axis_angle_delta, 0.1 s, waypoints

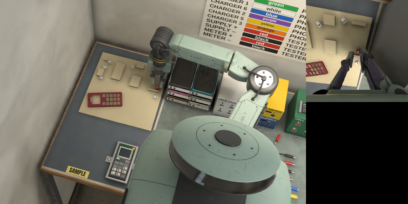R 631 248 57, -1 0 -100, 15 -99 0, 18. Base. Camera -330 93 1525, 50 9 -86, 26 -97 5

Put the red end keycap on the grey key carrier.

position: 0.4 0.0 -0.5; rotation: -0.06 -0.27 0.96 0.7
base: -0.1 0.0 0.0
